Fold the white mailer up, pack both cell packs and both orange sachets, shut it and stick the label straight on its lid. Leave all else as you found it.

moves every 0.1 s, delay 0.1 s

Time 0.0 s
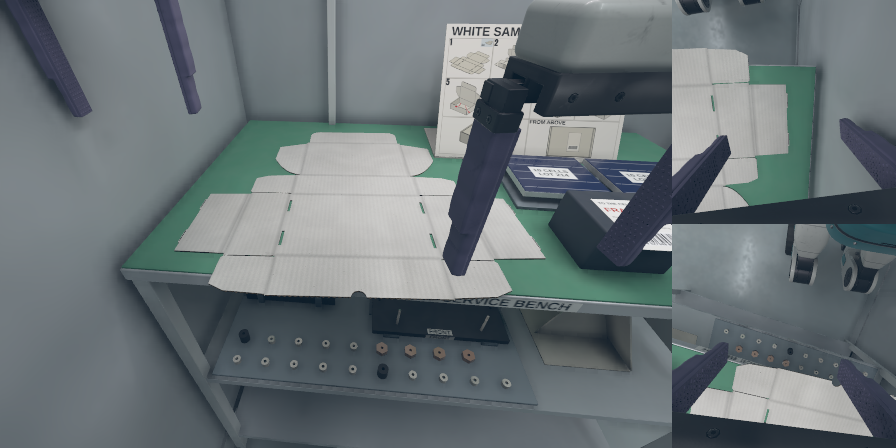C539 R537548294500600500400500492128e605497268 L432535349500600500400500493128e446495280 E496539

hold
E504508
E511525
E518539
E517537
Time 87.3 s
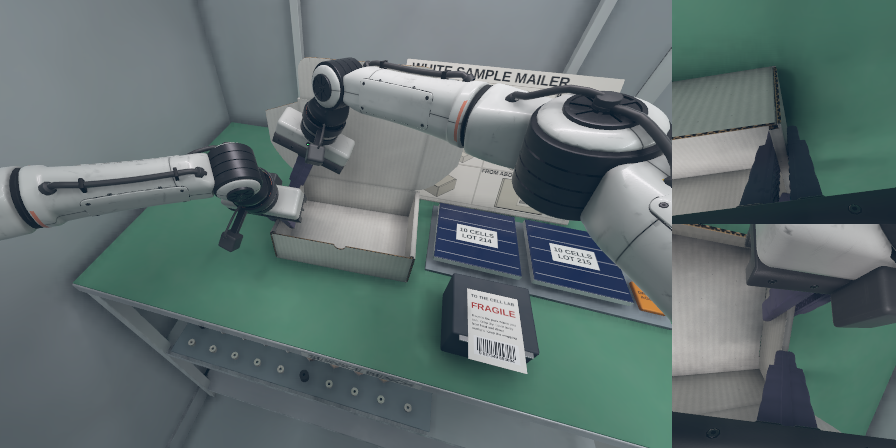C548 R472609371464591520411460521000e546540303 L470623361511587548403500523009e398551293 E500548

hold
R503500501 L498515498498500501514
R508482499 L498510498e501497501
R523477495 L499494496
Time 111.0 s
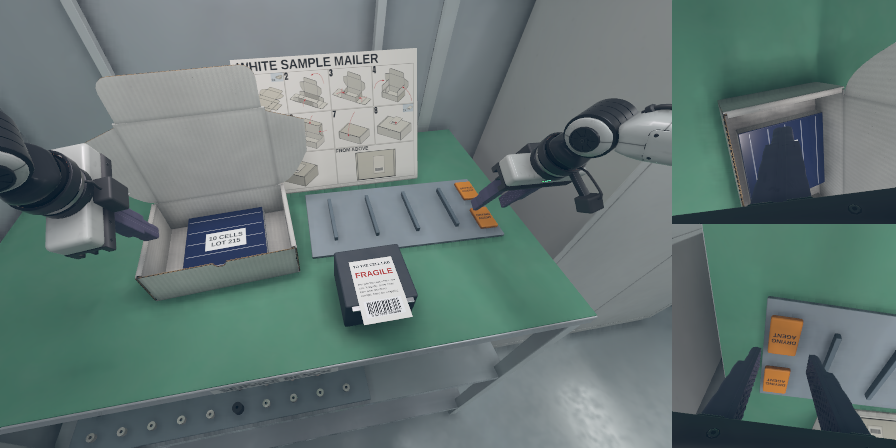C548 R578617368493591541401499485054e614533275 L417601332498591542474459587000e363533254 E500548

R500501500
R499509500500500499500
R499517500
R499521500
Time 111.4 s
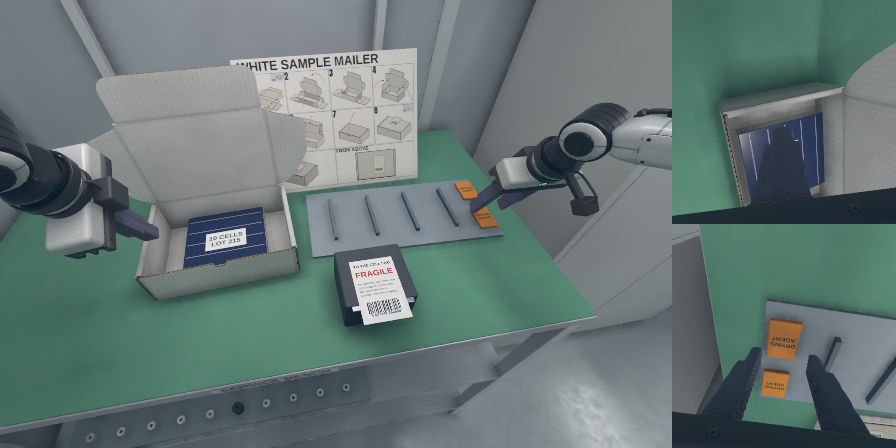C548 R578621367494591540401500485054e613535277 L417601332498591542474459587000e363533254 E500548

R500519500
R500511500
R500503500
R500500500
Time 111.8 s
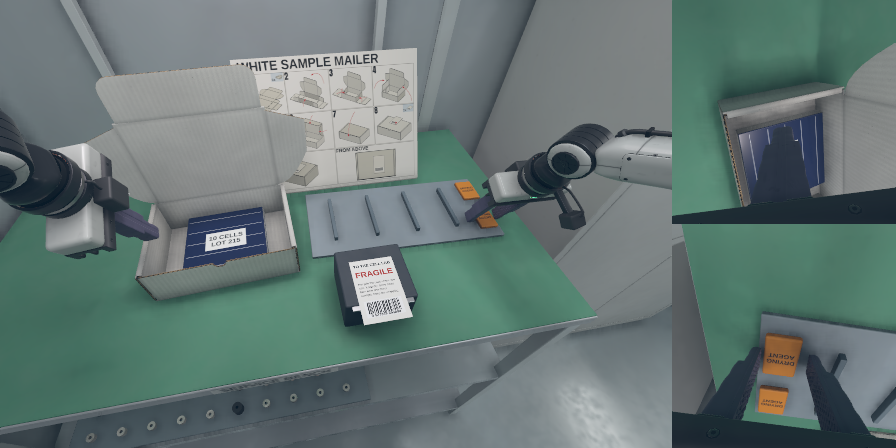C548 R578626367494591540401500485054e613537277 L417601332498591542474459587000e363533254 E500548

R500500500499501499474
hold
R500500500500500500500
hold
hold
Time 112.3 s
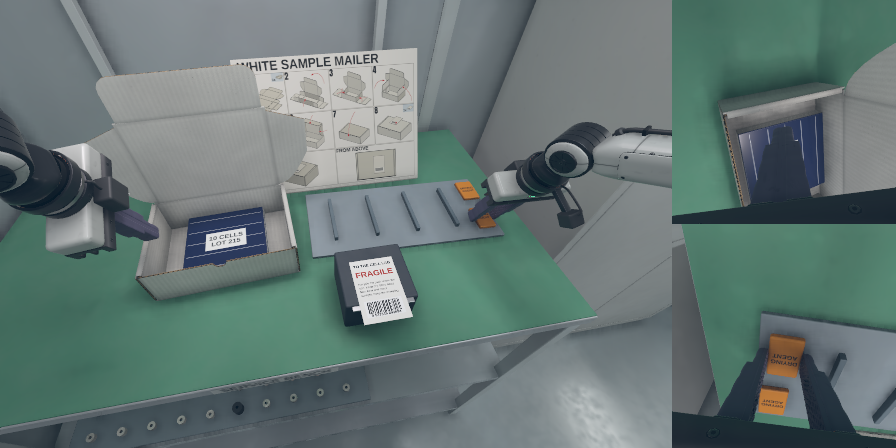C548 R578626368495591540401501486034e612537278 L417601332498591542474459587000e363533254 E500548

hold
R500494500e500493499
R500485500
R497468500500501500490
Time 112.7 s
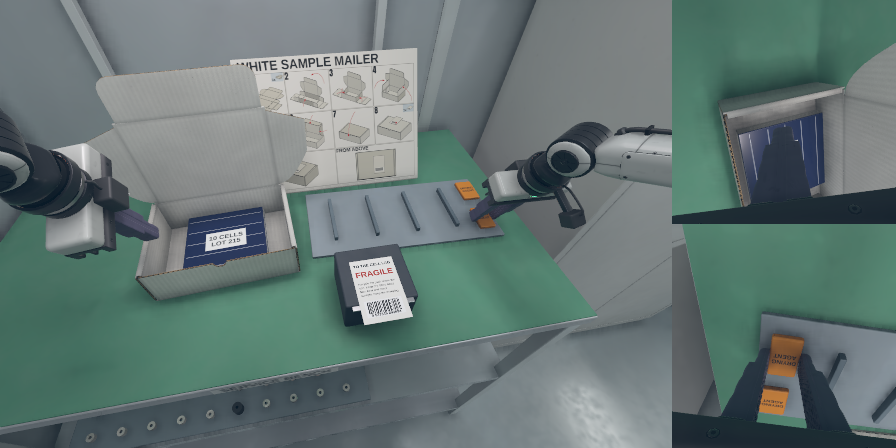C548 R578624367495591540401501486034e612534277 L417600332498591542474459588000e363533254 E500548

R491458499500502500500
R475464497500502500500
R460478494500502500500e488486511
R451488493500502500500e482487516
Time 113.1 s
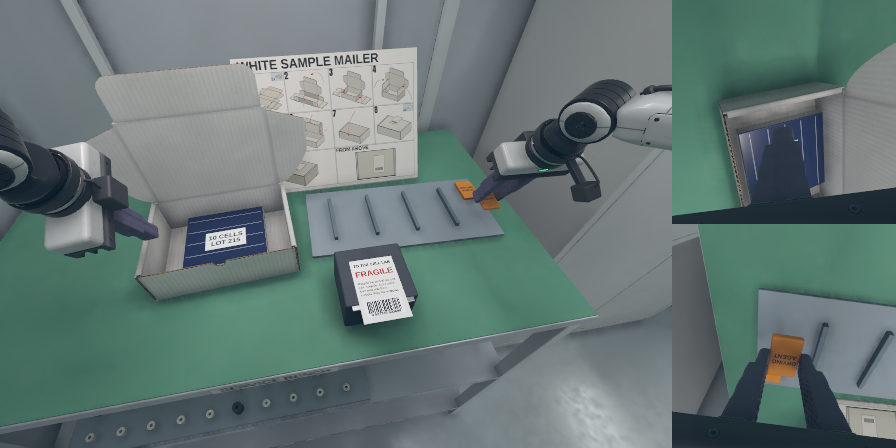C548 R573610367496591540401500488034e612530277 L417600332498591542474459587000e363533254 E500548

R450493493500502500500e479490518
R449495492499502500500e476493519
R448494492499502501500e474494519
R449495493500502500500e471494519
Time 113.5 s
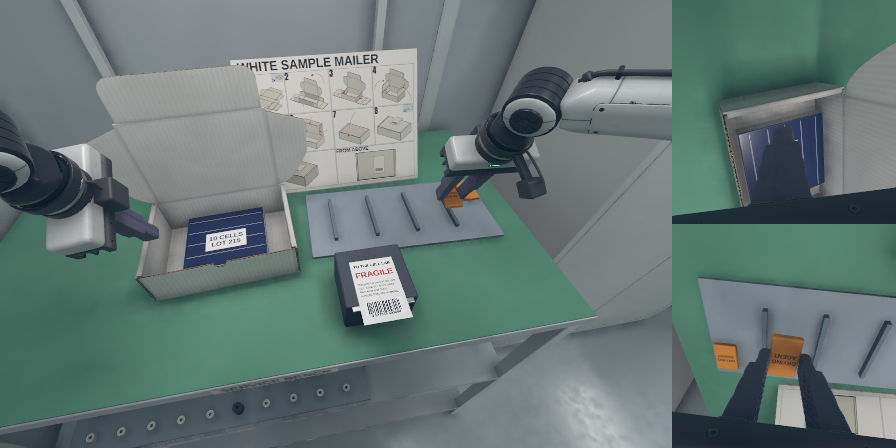C548 R551606363497592540400501491033e603525284 L417601332498591542474459587000e363533254 E500548

R449495493500502500500e469493518
R449495492500502500500e466495518
R448496492500502501500e463496517
R449497493500502501500
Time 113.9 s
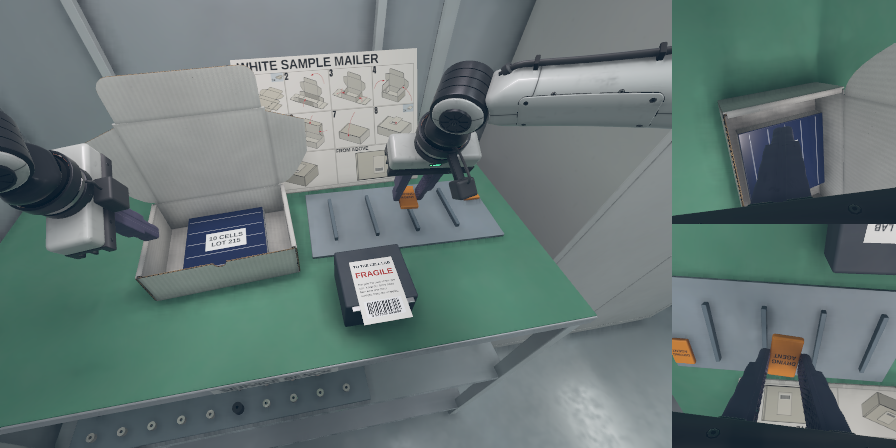C548 R525604360499592540400501495033e585522295 L417601332498591542474459587000e363533254 E500548

R449496493500502500500
R449496492501502500500
R449496493501502500500e455498508
R449497493500502501500e452499506
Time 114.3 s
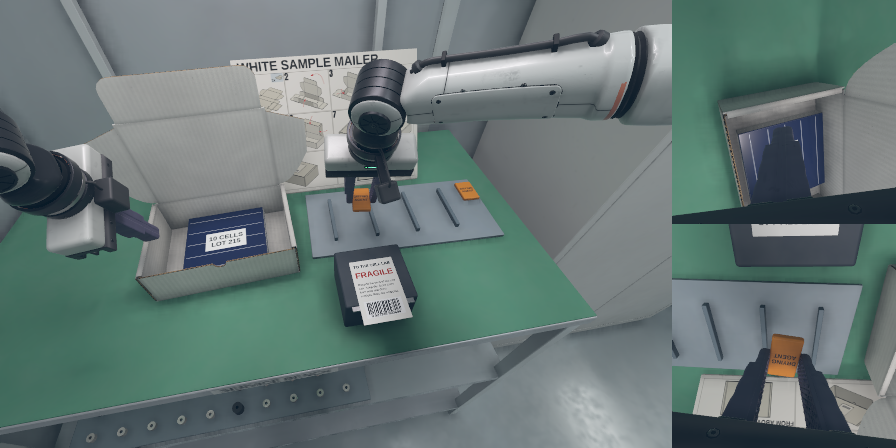C548 R502602356500591541400501499033e566522300 L417601332498591542474459588000e363533254 E500548

R448498493500502501500
R448499493
R453500494501502500500
R471500496
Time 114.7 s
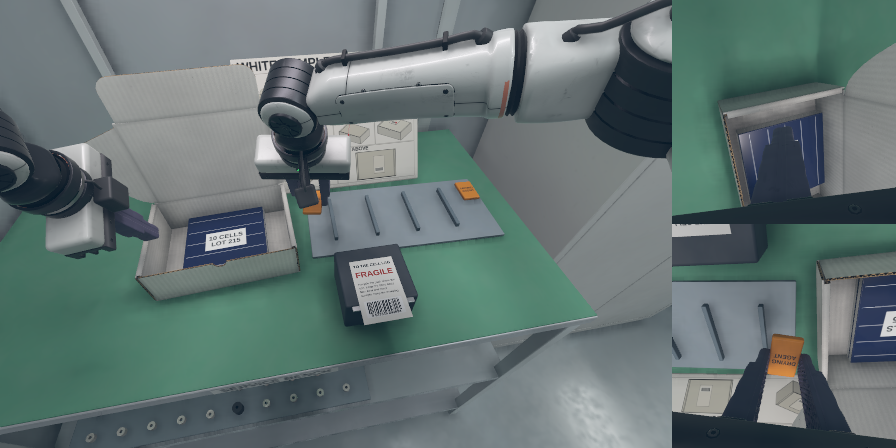C548 R482601354501592540400500502033e550523300 L417601332498591542474459587000e363533254 E500548

hold
R501500500
hold
B500500501
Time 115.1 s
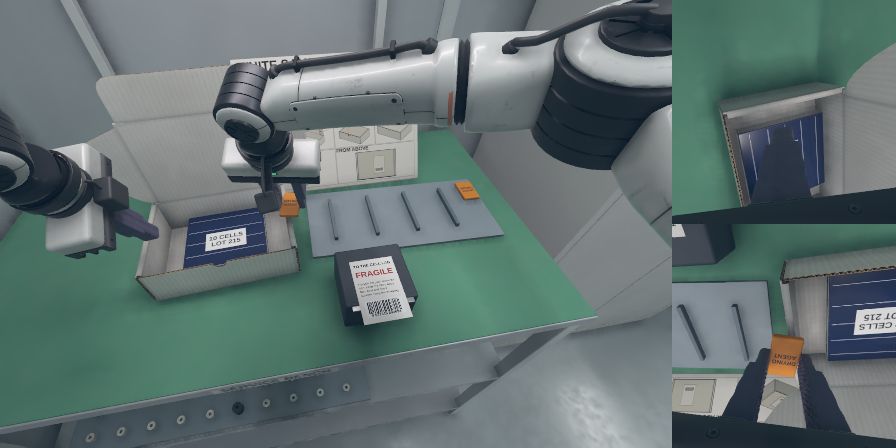C548 R474601352502591541400500503033e542525300 L417600332498591542474459587000e363533254 E500548

B500500511
B500500527
R499500500 L499500499 B500500543
R498500500 L498500499 B500500555
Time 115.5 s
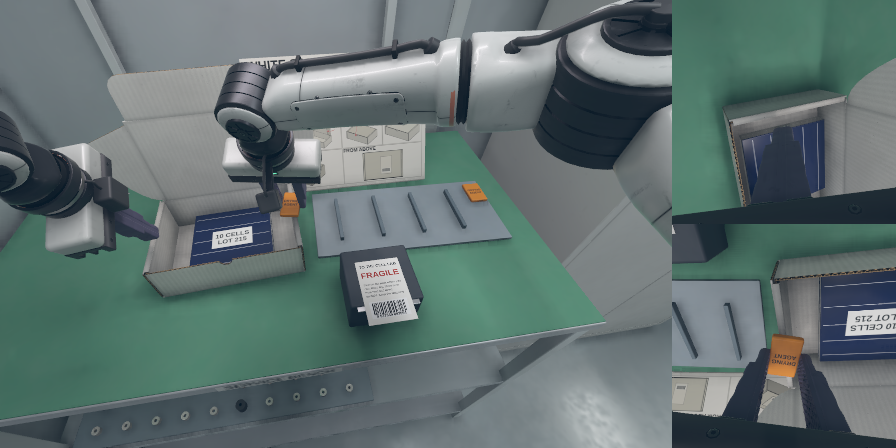C548 R474601353501591541400500503033e541525301 L417600332498591542474459588000e362533251 E500548

R498500499 B500500560
B500500557
L500500500 B500500548
B500500534
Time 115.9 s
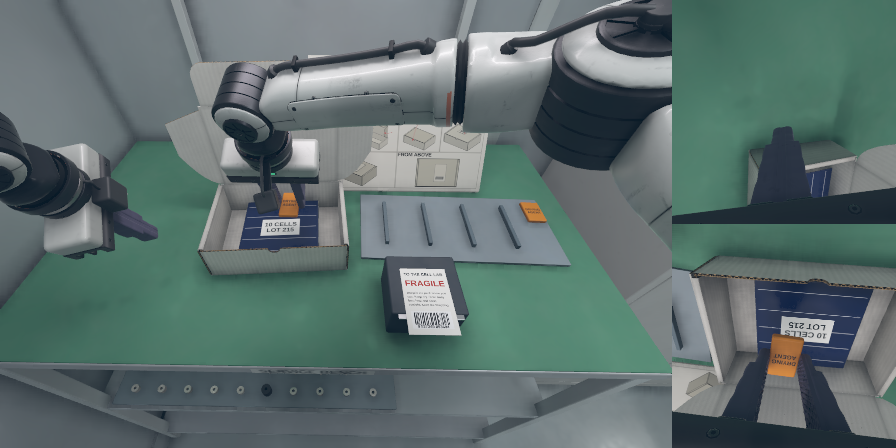C548 R474601352502591541400501503033e542525300 L417601332498591542474459587000e363533253 E500548

R501500501 L501500500 B500500516
R502500501 L502500501
hold
hold
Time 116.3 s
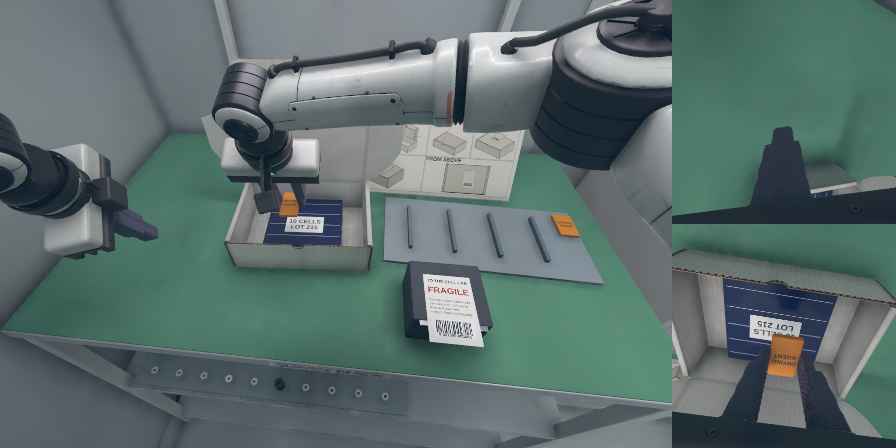C548 R474601353502591541400500503033e543525300 L417600332498591542474459587000e363533254 E500548

hold
R500514500
R500528501
R500532501
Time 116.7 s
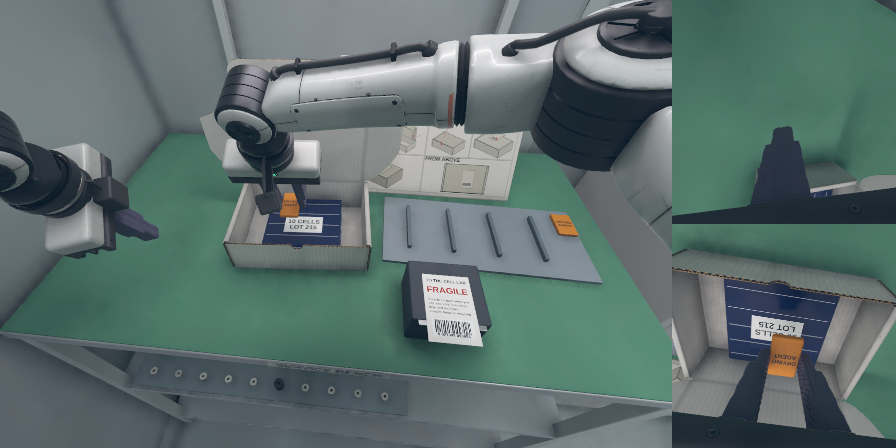C548 R475606353502591541400501503033e542528300 L417600332498591542474459587000e363533254 E500548

R500530500
R500527499
R500522500e496510500
R500515500
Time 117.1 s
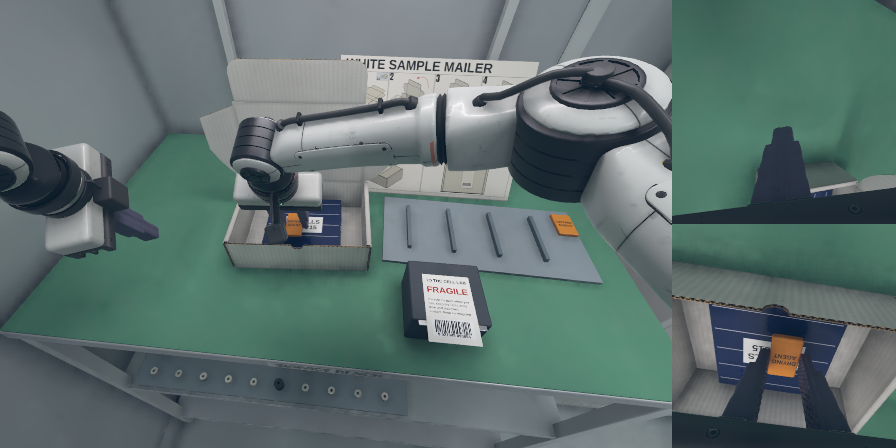C548 R475618353502591541400500503033e540535301 L417601332498591542474459587000e363533254 E500548

R500508500500500500521
R500503500
hold
hold
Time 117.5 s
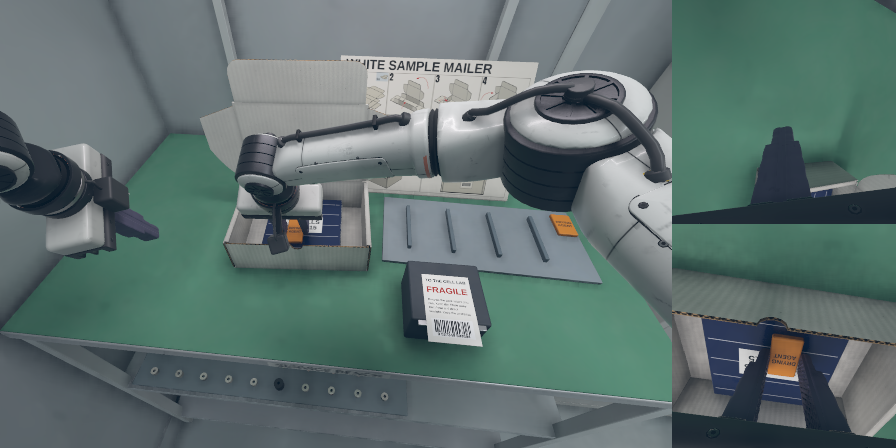C548 R474621353502591541400500503033e540536301 L417601332498591542474459587000e363533254 E500548

hold
hold
hold
hold
R500491500 L504494521497506495500
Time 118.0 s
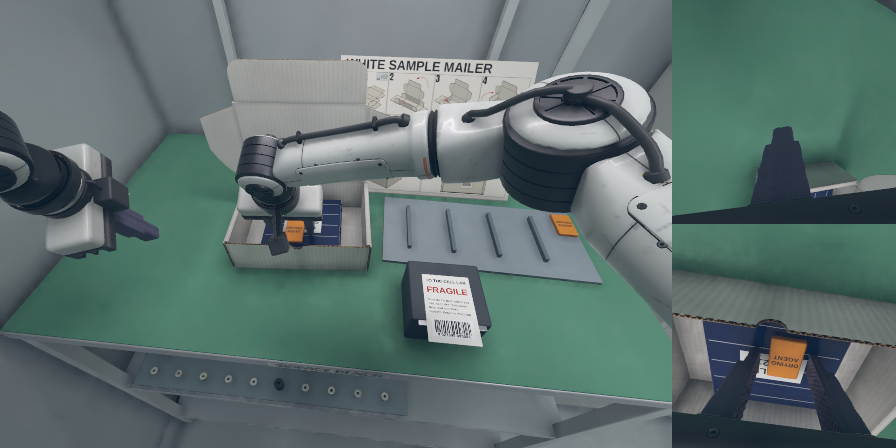C548 R474622353502591541400500503054e540536301 L417601332498591542474459588000e363533254 E500548

R501479500 L509487542495512490540
R504465500 L511483550494514489540
R510458498500501500500e515472499 L511482549495514489540
R523465498 L511483547495513489540
